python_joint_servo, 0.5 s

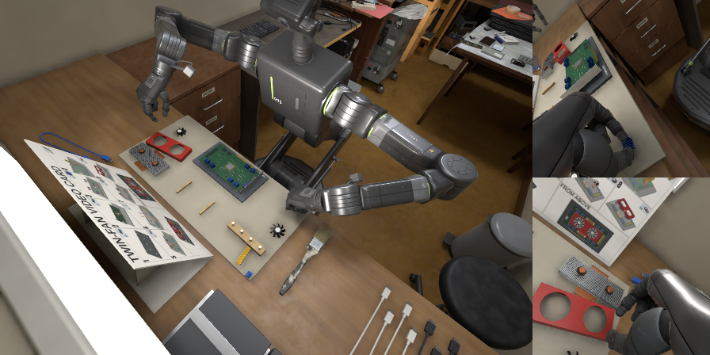R joints 119 67 -85 126 75 -83 60, 481 -253 921, 0 0 -100, 100 0 0, 10, tips 15 29 124, 15 64 126, 6 44 74, -10 40 66, -21 39 60. L joints 122 82 -108 119 125 -69 -62, 377 276 823, 0 0 -100, 4 100 0, 1, tips 15 -36 124, 16 -60 125, 7 -44 72, -10 -40 64, -21 -40 58. Torso joints 140. Base. Camera 786 416 1531, -48 -33 -81, -66 75 9
right.servo_j([2.078, 1.166, -1.478, 2.200, 1.302, -1.455, 1.041])
right.gripper.move(0.010)
right.move_thumb(0.015, 0.029, 0.124)
right.move_index(0.015, 0.064, 0.126)
right.move_middle(0.006, 0.044, 0.074)
right.move_ring(-0.010, 0.040, 0.066)
right.move_little(-0.021, 0.039, 0.060)
left.servo_j([2.136, 1.428, -1.885, 2.074, 2.179, -1.211, -1.078])
left.gripper.move(0.001)
left.move_thumb(0.015, -0.036, 0.124)
left.move_index(0.016, -0.060, 0.125)
left.move_middle(0.007, -0.044, 0.072)
left.move_ring(-0.010, -0.040, 0.064)
left.move_little(-0.021, -0.040, 0.058)
torso.move(0.140)
base.move(0.000, 0.000, 0.000)

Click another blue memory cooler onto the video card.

right.servo_j([2.075, 1.166, -1.479, 2.200, 1.299, -1.453, 1.042])
right.move_middle(0.006, 0.043, 0.074)
left.servo_j([2.238, 1.261, -1.860, 2.147, 2.209, -1.138, -0.831])
left.gripper.move(0.000)
left.move_thumb(0.016, -0.049, 0.120)
left.move_index(0.018, -0.044, 0.119)
left.move_middle(0.007, -0.044, 0.068)
left.move_ring(-0.010, -0.040, 0.060)
left.move_little(-0.021, -0.040, 0.054)
torso.move(0.142)
